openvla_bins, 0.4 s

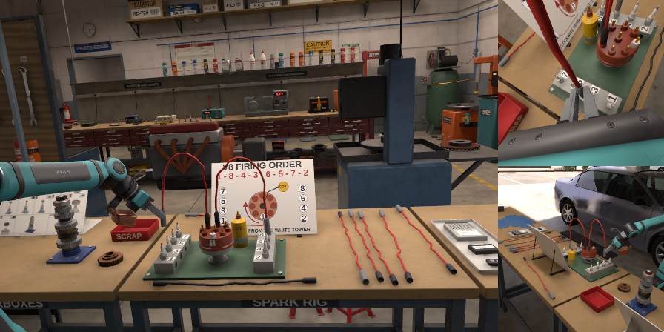R -304 165 1286, 59 63 51, 55 15 -82, 11. Base. Camera 598, -7 -97 -22

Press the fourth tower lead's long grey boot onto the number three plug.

135 143 125 129 116 122 0 128 128 128
